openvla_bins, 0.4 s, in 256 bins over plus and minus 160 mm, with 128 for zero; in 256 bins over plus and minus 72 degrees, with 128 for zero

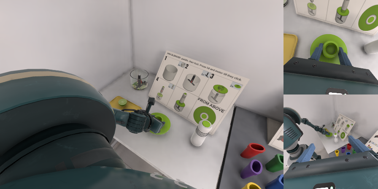R 436 165 48, -50 -33 80, 84 -41 36, 110. L 78 126 627, 47 15 87, 75 45 -48, 49. Base. Head 48 43. Camera 582, 0 -74 -68

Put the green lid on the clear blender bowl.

128 128 128 128 128 128 255 100 62 152 128 118 118 92 128 128 128 128 128
